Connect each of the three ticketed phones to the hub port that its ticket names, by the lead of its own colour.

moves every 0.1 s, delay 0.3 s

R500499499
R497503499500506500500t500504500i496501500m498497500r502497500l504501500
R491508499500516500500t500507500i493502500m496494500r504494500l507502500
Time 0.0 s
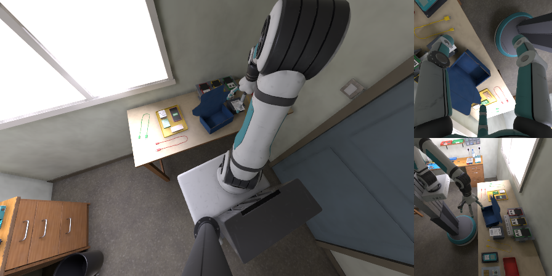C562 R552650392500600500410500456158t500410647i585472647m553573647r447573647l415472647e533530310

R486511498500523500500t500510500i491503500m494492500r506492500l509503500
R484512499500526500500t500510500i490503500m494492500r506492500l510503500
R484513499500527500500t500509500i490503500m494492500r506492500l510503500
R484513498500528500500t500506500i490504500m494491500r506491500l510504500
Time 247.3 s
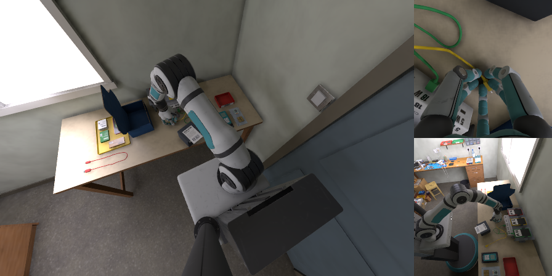C562 R437705393514599503402514484022t500481647i518494646m511516646r489515647l483494646e477569339

hold
Rt500500499
hold
Rt500498499i503499500m500502499r500501498l497499500
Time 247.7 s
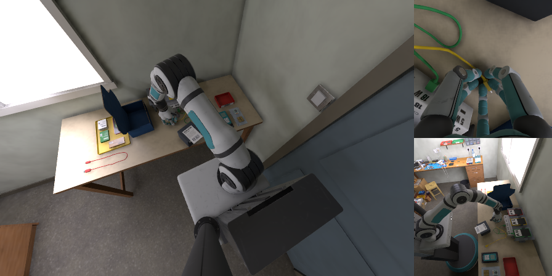C562 R437705393514599503402514484022t500481647i518494646m511516647r489515647l483494646e477569339

Rt500496500i504499500m501504499r499503498l495498500
Rr498504498
Rm501504500r498504500
Rm501501500
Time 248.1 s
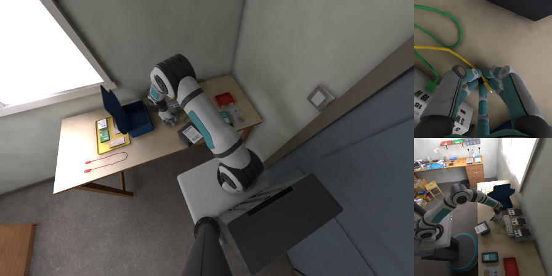C562 R437705393514599503402514484024t500480646i519494646m512517646r489516646l481494646e477569339

Rr499501501
R501495499t500503500i498500500m500497500r500500501l503501500
R502490499t500504500i496501500m499496500r501498501l504502500
R502487496r501497501
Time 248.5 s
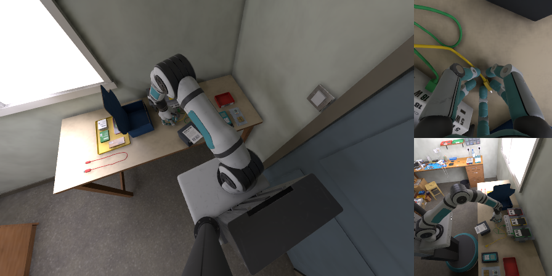C562 R437705393514599503402514484030t500477646i521493646m513520646r487519645l478493646e477569339

R503489491m498497500r502496500
R502493489t500502499i498501499m498498499r501498499l503501499
R502496493t500507497i492503496m494493496r505493495l510503495
Rt500499500i501500500m500501500r501500500l501500500
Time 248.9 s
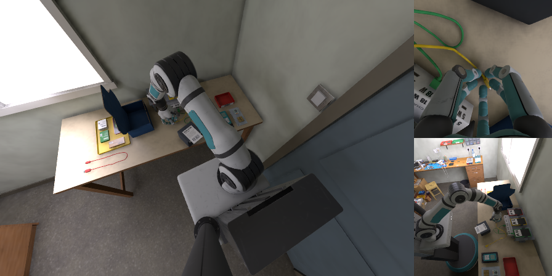C562 R438701391514599503402514484025t500481646i518494646m512516646r487517647l482494647e477567338

Rt500502499i496501498m497496498r503496498l505501498
Rt500496502i504499503m502503503r499502503l495498503
Rm502502502r499501502
Ri503499502
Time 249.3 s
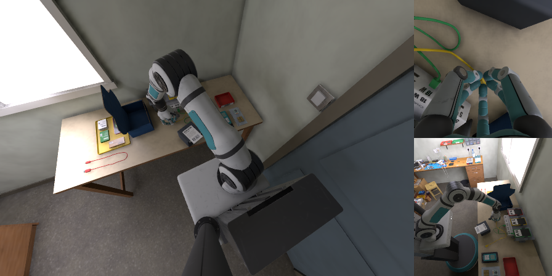C562 R438700389514599503402514484017t500483645i515495645m509513645r490514645l486496645e478564336

hold
Rl499500500
R501500500500503500500
R501502501500507500500
R501505501500508500500
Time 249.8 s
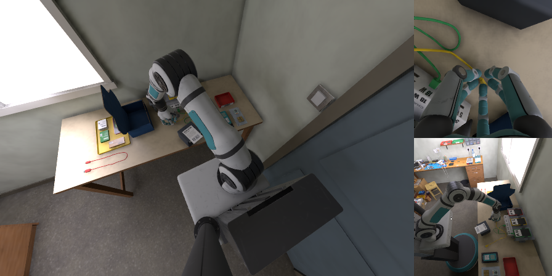C562 R438700389514599503402514484021t500481647i518495647m511515647r489515647l483494647e478564336

R500506501500506500500
R500506500
R501504499500501501500
R502503499
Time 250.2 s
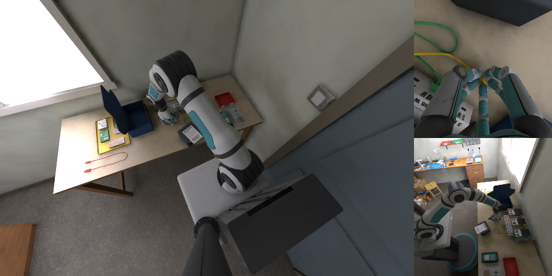C562 R438702390514599501401514492021t500481647i518494647m511515647r489515647l483494647e477566337

R503502501r497503502
R503501502r497504503
R502501503r495504503
R502501503r495504503
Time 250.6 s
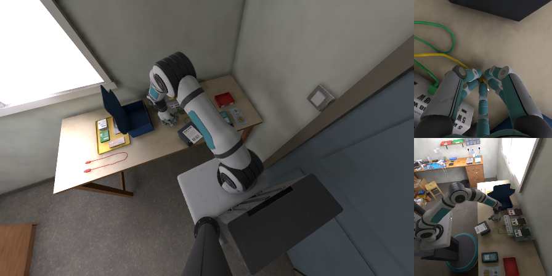C562 R437703390513599501401513495019t500481647i518494647m511515647r492512645l482494647e477567338

R502501503r494505504
R501501504r493506504
R501501504
R501502504r492507505
